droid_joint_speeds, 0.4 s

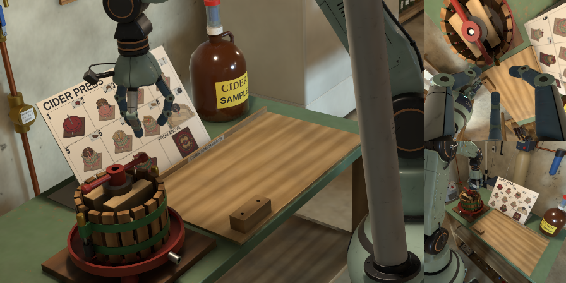R joints -25 16 92 -3 64 87, 441 207 280, 0 2 -100, 48 -88 -2, 55, tips 0 -35 146, 31 17 147, -30 18 146. Torso joints 270. Base. Camera -475 1050 865, 58 -67 -46, -78 -62 -8

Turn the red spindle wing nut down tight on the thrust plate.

[0.20, -0.11, 0.07, 0.03, 0.04, -0.22, 0.62, 0.000, 0.000, 0.000, 0.000, 0.000, 0.000, 0.000, 0.000, 0.000, 0.000, 0.000, 0.000, 0.000]
